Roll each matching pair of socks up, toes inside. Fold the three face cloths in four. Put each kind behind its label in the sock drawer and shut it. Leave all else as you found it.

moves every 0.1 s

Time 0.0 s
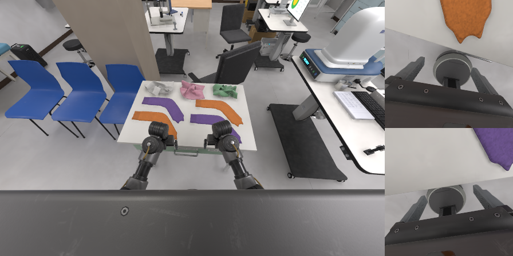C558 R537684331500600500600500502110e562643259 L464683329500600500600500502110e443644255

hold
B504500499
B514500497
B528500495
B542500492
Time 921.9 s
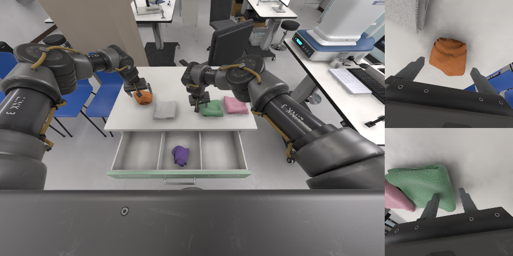C558 R517654387519595526403522491048e542561331 L422644403491594533403500475110e409553328

hold
L501500500
hold
L501500500
L501500500
hold
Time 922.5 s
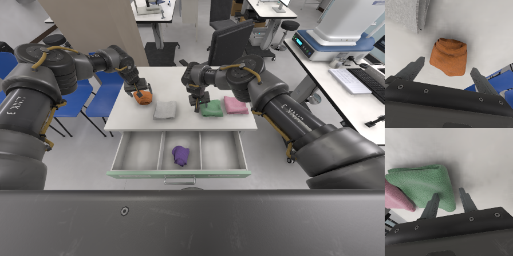C558 R517654387519595526403522491048e542561331 L423644404491594533403500475110e409553328

hold
hold
L499503500
L498506500
L497510500
L497512501
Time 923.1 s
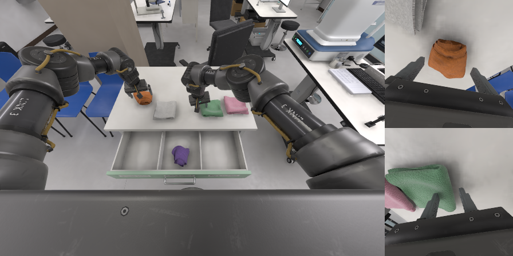C558 R517654387519595526403522491048e542561331 L422647404491594533403500475110e409555328

L498514501
L500514502
L500514503
L500514504501501500500
L499514505
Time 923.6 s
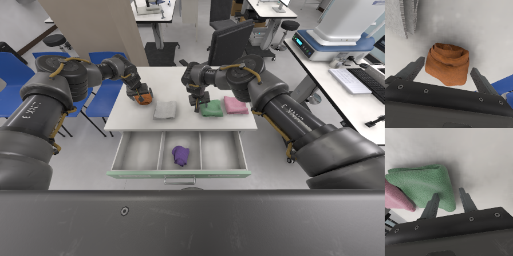C558 R517654387519595526403522491048e542561331 L421653405491594533403500475110e412560328

L499514505
L500511505
L500508504
L500503503
hold
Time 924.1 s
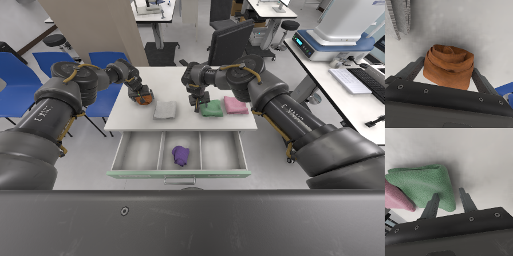C558 R517654387519595526403522491048e542561330 L421658407492594534403500476110e416565329

L500500500
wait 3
L500500500500500500490
L500500499500500500490
L500500499500500500490
L500499500500500500490
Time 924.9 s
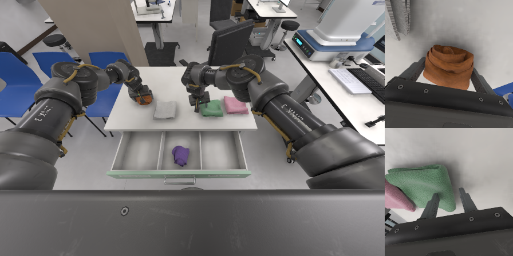C558 R517654387519595526403522491048e542561331 L421658407492594534403500476100e416565329

hold
L500500500
hold
L500500500500500500490
L500500500500500500490
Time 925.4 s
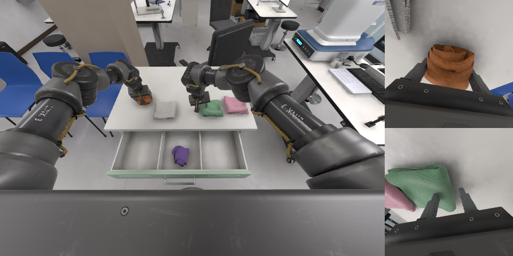C558 R517654387519595526403522491048e542561331 L421658407492594534403500476088e416565329

L500500500500500500497
hold
hold
hold
L500499499500500500490
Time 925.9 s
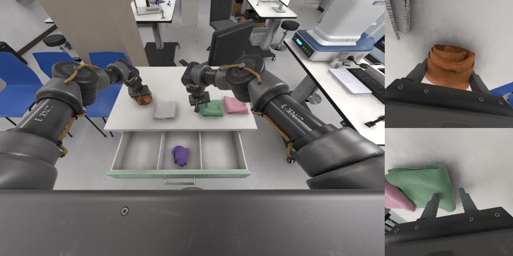C558 R517654387519595526403522491048e542561331 L421658407492594534403500476079e416566329

hold
L500499500500500500497
L500500500
L500500500500500500490
hold
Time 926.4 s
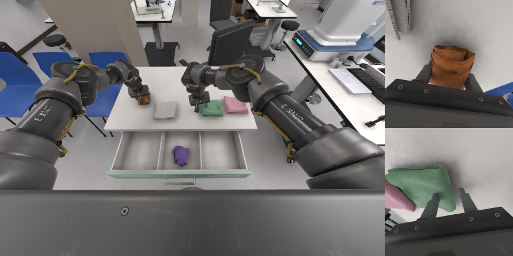C558 R517654387519595526403522491048e542561331 L421658407492594534403500476062e416565329

L500500500
hold
L500500500500500500490
L500500500500500500490
L500500500500500500497
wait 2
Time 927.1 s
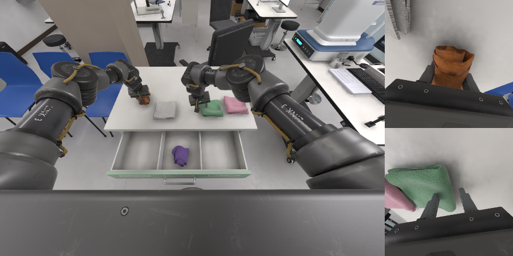C558 R517654387519595526403522491048e542561331 L421658407492594534403500476053e416565329

hold
hold
hold
hold
hold
L500500500500500500490
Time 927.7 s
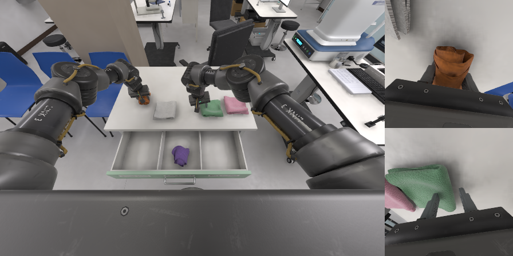C558 R517654387519595526403522491048e542561331 L421658407492594534403500476050e416565329

hold
hold
hold
L500500499500500500490
hold
L500500500
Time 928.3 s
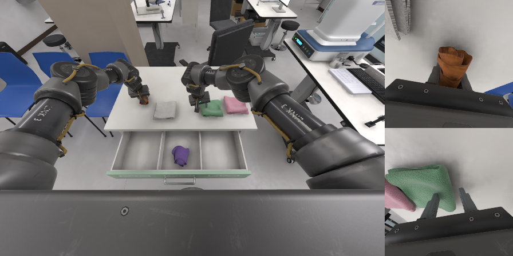C558 R517654387519595526403522491048e542561331 L421658407492594534403500476031e416565329

hold
L500501500500500500492
hold
hold
L500500500
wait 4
L500500500500499500493
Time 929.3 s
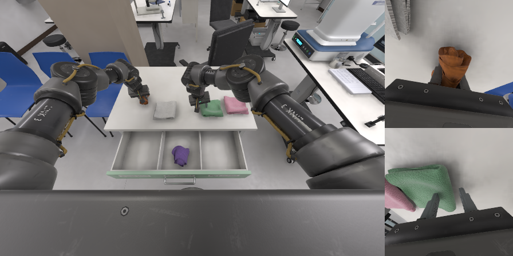C558 R517654387519595526403522491048e542561331 L421658407492594534403500476025e416565329

hold
hold
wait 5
R500501500
R500503500
R500505500
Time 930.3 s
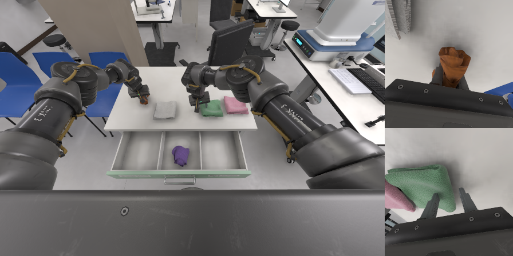C558 R517655387519595526403522491048e542561330 L421658407492594534403500475022e416565329

R500506500
R500506500
R500506499
R500505499
R500505500
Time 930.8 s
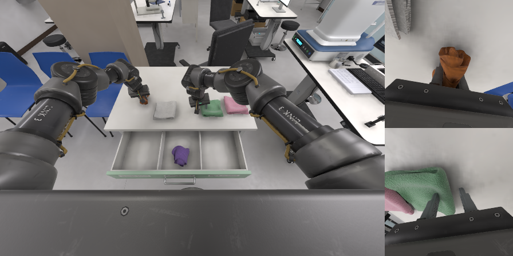C558 R517657387519595526403522491048e541563330 L421658407492594534403501475022e416565329

R500500500 L500500500
hold
hold
hold
hold
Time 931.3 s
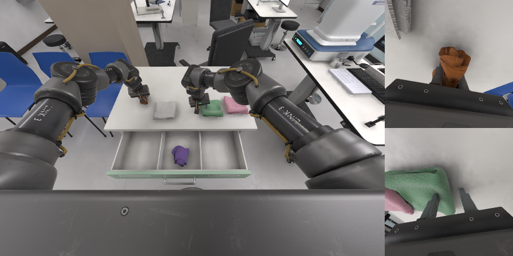C558 R517657387519595526403522491048e541563330 L421658407492594534403500475022e416565329

hold
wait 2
R501502500499500500496
R502502501499500499500
R503502501500501497490
R503502501500501495500
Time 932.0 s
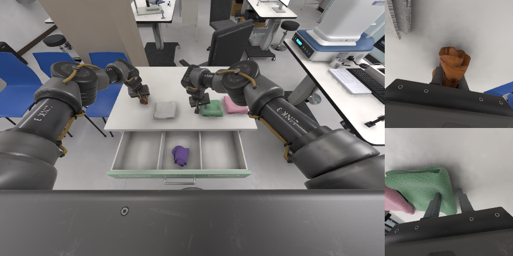C558 R518658387521594526403524492038e540564329 L421658407492594534403500475022e416565329

R503501500500500495494
R505501500500500495500
R504501500501500496494
R505501500
R504501500500500499494
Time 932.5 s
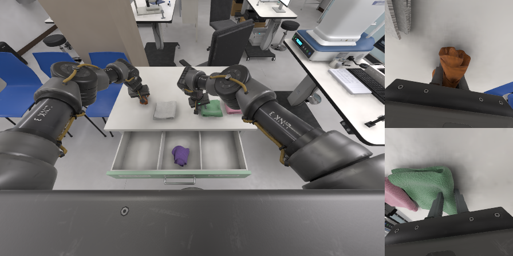C558 R519657387527592526405530492026e535566327 L421658407492594534403501475022e416565329

R505501501
R504501501500500500490
R505500501500500500490
R506501500500500500493
R505501500499500500493
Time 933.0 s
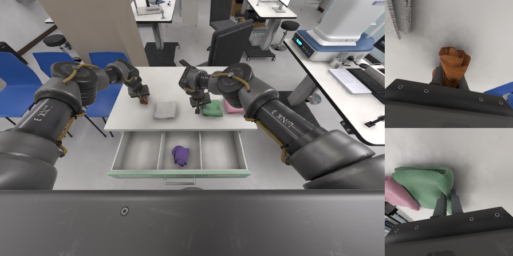C558 R521657388528592527405531492011e537565328 L421658407492594534403501475022e416565329

R503502500499500500494
R502502500500500500495
R501503500500500500495
hold
R501503500
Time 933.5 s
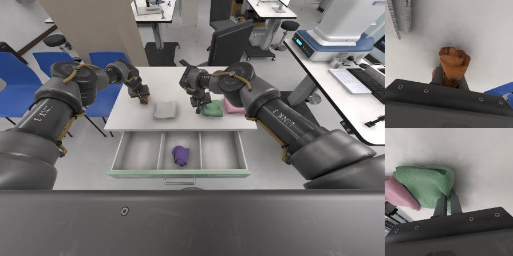C558 R522657388528592526405531492010e537565329 L421658407492594534403501475022e416565329

hold
hold
R503496500 L500496500
R504488500 L500490500
R507478500 L500483499
R510471499 L501479496499501500500
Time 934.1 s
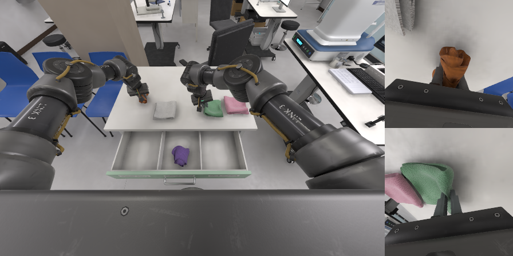C558 R524651387528592526405531492009e541561330 L421654407492594534403500475021e414562329

R514465498 L501476492
R515465497500500501500 L501477488
R517466496500501502500 L501478482500501500500
R519470496500501502500 L500481476
R519476494499501502500 L500486471500501500500
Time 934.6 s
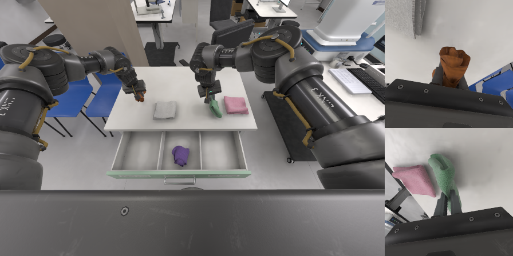C558 R532635386526593527404529493009e555546334 L421643398492594534403500477021e403552326

R516483491499501502500 L501492469499501500500
R513490488 L501496468499501500500
R512493486500501501500e520484499 L501498467
R512495483500501501500e518481498 L502499465
R511495480500501502500 L502499464500501500500
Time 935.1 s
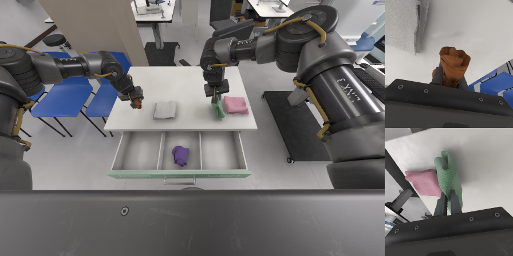C558 R538630379524594526404526494009e566538334 L422641382492594534402500478021e391548320

R510496477 L502499464e482495489
R510497475 L502500463e484495490
R509498475499501501500e515491498 L503500464
R509499475e511487497 L502500465499501500500
R508500472499501501500e511488497 L502500466
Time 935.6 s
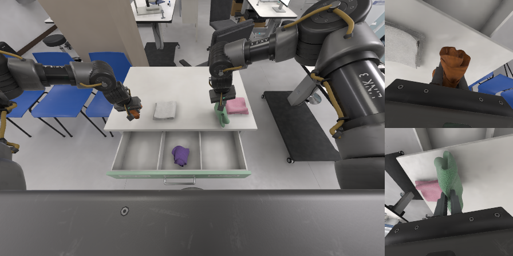C558 R543629367522594525403524495009e575533333 L424641364493594534402500480021e383547314

R508501470e514492497 L503502466
R508502468500501501500e514497498 L504503467
R509503465499501501500e513498498 L505504466499500500500
R507503464499501501500e509495498 L505504467
R507504462499502501500e502489497 L505506467499501500500
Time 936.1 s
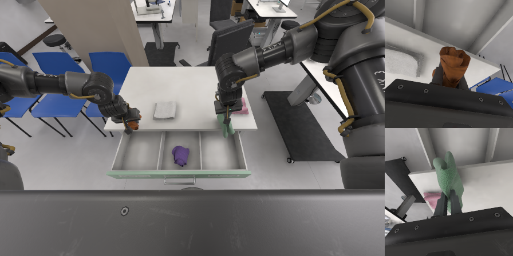C558 R547630350521595524403523496009e581530332 L426643348493594533402500480021e379547312

R507505462e499490498 L504506469
R507505463499501501500 L504507469
R507506465499501501500 L504508471499500500500
R508508468499502501500 L504509473
R508510471 L503510475
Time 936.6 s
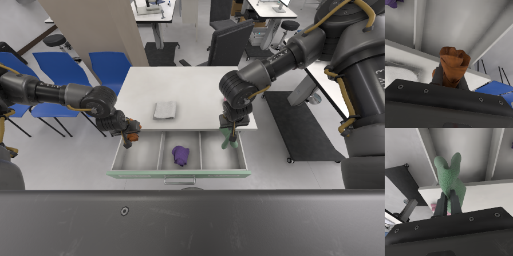C558 R551633333520595523402521498009e581529332 L428647334493594532402500481021e379550312

R508513473499501501500 L501512477
R508520475 L499515479
R508527477498500500500 L498518480
R507530482 L498521484
R506531486499501500500e496529503 L499525487e497521497
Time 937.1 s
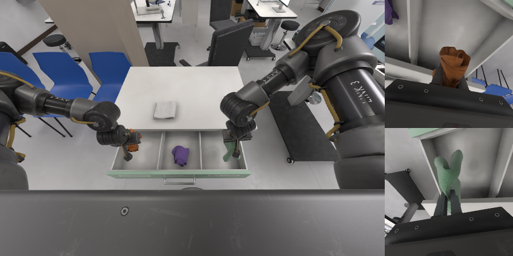C558 R554644323520596521402521498009e580540334 L428654325493594532402500481021e379558311

R505531490 L499528491e497522496
R504529493 L499530494e497524494
R504525496 L500528496e496522494
R503518498 L500522498
R501510500 L500511499
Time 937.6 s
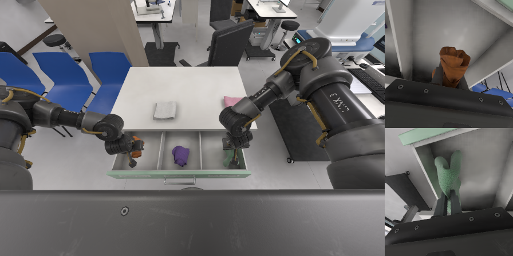C558 R557658320520596521402521499009e579552334 L428669322493595532402499481021e379569309

L500504499
hold
hold
hold
hold
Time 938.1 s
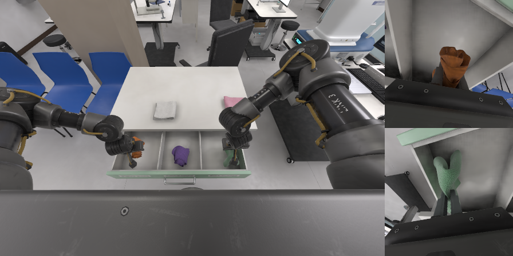C558 R556658320520596521402521499009e579553334 L428669322493594532402500481021e378570308

hold
hold
L499499500
hold
hold
hold
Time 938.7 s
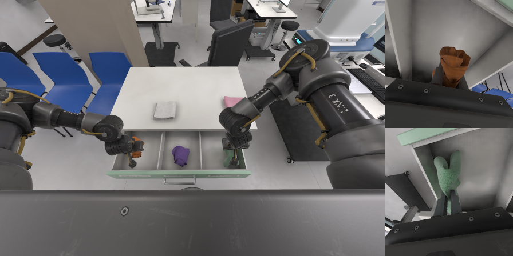C558 R556658320520596521402521499009e579553334 L427669322493594532402500481021e378570308

R500500500500500498500 L501503500
R500500500500500495500 L501506500
R499501500500500491500 L500510500
R498501501499500489500 L499513500500501499500
R498501501499501487500e456498501 L500514500
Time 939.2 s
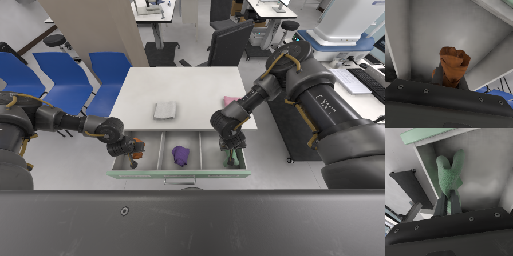C558 R556658320529593521405530498009e570554335 L427672322494595532402500481021e378572307

R498500501499501487500e452495498 L500514499
R498500501500500487500 L501513500
R499500501499500487500 L500513500
R499500500499501486500 L501514500
R498500501499501486500 L501514500
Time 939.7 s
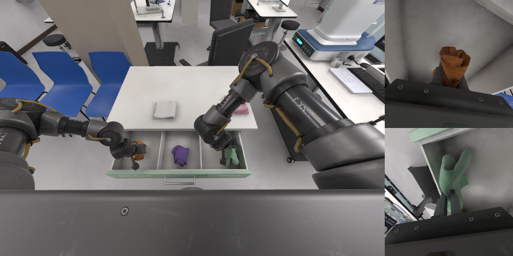C558 R555657321551584519415552499009e551554333 L428679322494595532402500481021e377576305

R497500500500500487500 L501514499
R498500501500500487500e465506490 L501513500
R499500500500500489500e468503490 L501511499
R499500501500500492500e474501491 L501508500
L500505499
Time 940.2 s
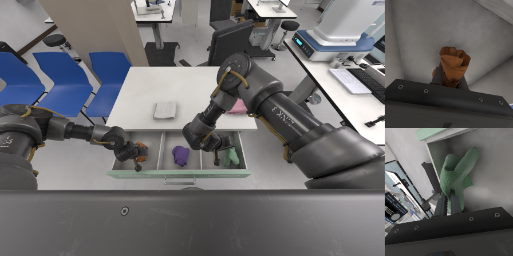C558 R554659321565574519425566499009e536558329 L428686322494595532402500482021e378581304

R500499500500500498500
R500500500
hold
L500500500
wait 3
L500501500
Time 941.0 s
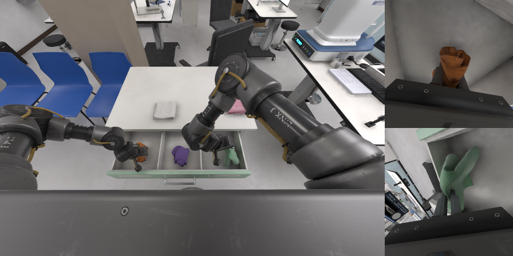C558 R554659321565573519426567499009e535558328 L428686322494595532402500481021e378582304

L500503500
L500505500
L500505500
L500506500
L500506500
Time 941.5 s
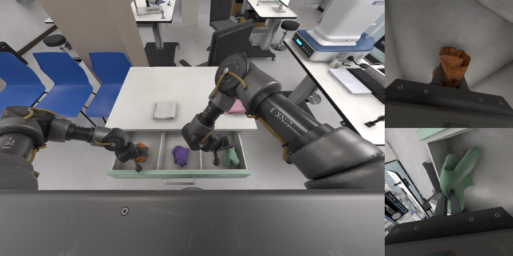C558 R554659321565573519426567499009e535558328 L428688322494595532402500482022e378583304

L500499500
hold
hold
hold
hold
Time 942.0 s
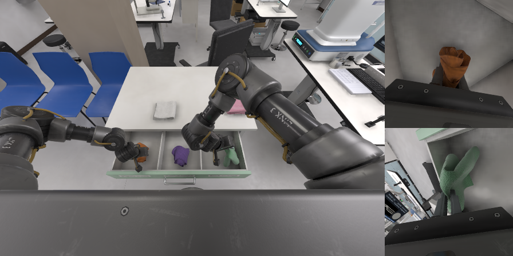C558 R554659321565573519426567499009e535558328 L428687322494595532402500482021e378583303

hold
L500500500500500500510
L500500500500500500509
hold
L500500499500500500497
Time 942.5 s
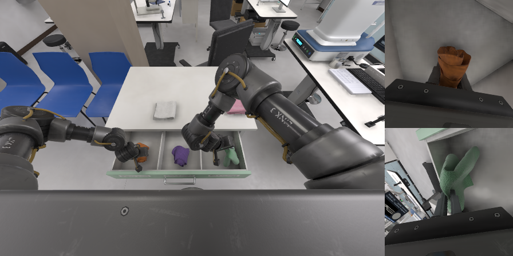C558 R554659321565573519426567499009e535558328 L428687322494595532402500482029e378583303

hold
hold
L500500500500500500511
hold
hold
hold
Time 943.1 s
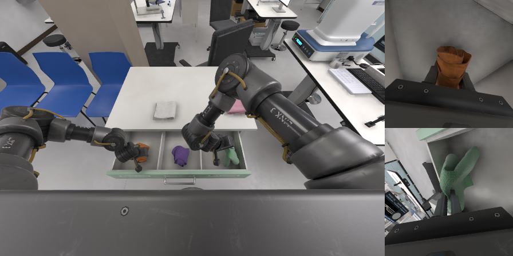C558 R554659321565573519426567499009e535558328 L428687321494595532402500482040e378583303

L500500500500500500510
hold
L500500500500500500510
hold
L500500500500500500510
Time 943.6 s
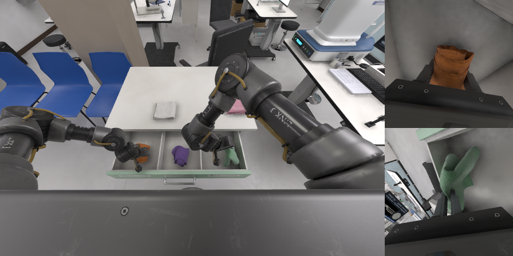C558 R554659321565573519426567499009e535558328 L428687322494595532402500482060e378583303

hold
L500500500500500500510
hold
L500500500500500500510
hold
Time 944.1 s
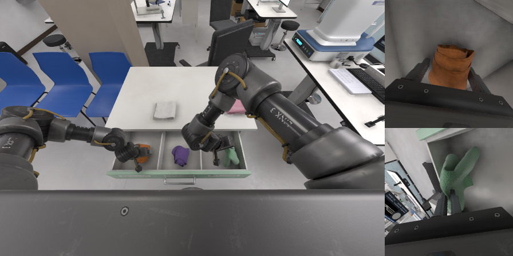C558 R554659321565573519426567499009e535558328 L428687322494595532402500482087e378583303

L500500500500500500510
hold
hold
hold
hold
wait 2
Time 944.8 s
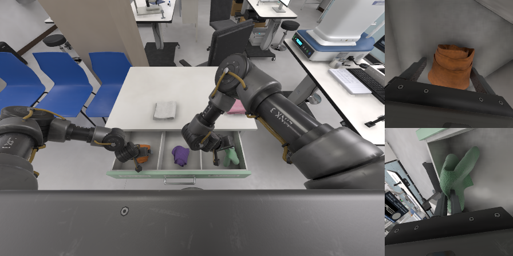C558 R554659321565573519426567499009e535558328 L428687322494595532402500482101e378583303

L500492500500500500510
L500484500
L500471500
L500463500
L500456500
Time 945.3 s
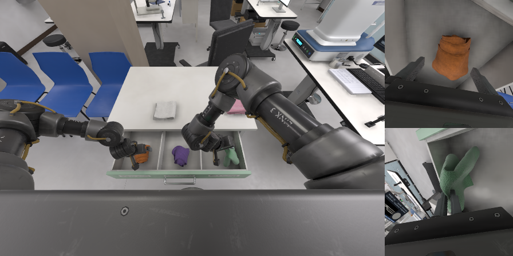C558 R554659321565573519426567499009e535558328 L428675322495594532402501482110e377577305

L500455501e503467513
L499455501e504463514
L497456501499500501494e502463511
L491456501e496465501
L485456502500500501494e488464493
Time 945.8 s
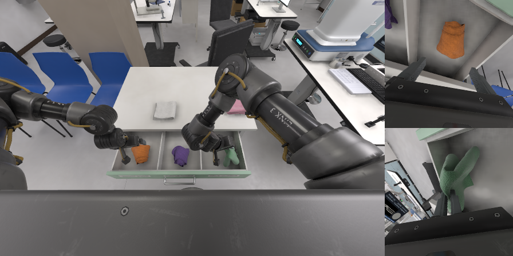C558 R554659321565573519426567499009e535559328 L427656322495595532402500482104e376560308

L480460503500500500500e479466483
L477464504500500500493
L474470505
L471474507500500500492
L465479508
